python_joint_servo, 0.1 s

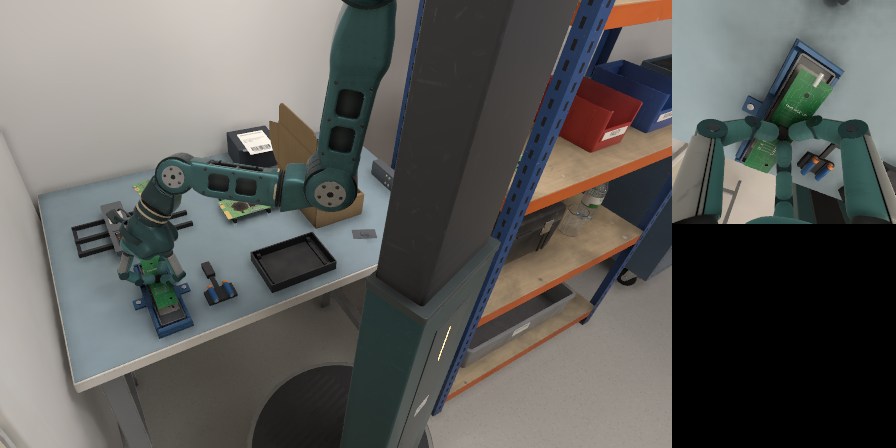R joints -40 -2 97 23 -62 143, 322 254 862, 0 0 -100, -30 -95 0, 14, tips 0 -16 136, 13 8 137, -13 8 137. Torso joints 812. Base. Camera -324 528 1555, 48 -61 -64, -75 -66 7
arm.servo_j([-0.697, -0.031, 1.694, 0.407, -1.082, 2.489])
arm.gripper.move(0.014)
arm.move_thumb(0.000, -0.016, 0.136)
arm.move_index(0.013, 0.008, 0.137)
arm.move_middle(-0.013, 0.008, 0.137)
torso.move(0.812)
base.move(0.000, 0.000, 0.000)

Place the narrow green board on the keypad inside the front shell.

arm.servo_j([-0.698, -0.030, 1.674, 0.412, -1.064, 2.480])
arm.gripper.move(0.000)
arm.move_thumb(0.000, -0.014, 0.135)
arm.move_index(0.009, 0.006, 0.134)
arm.move_middle(-0.009, 0.006, 0.134)
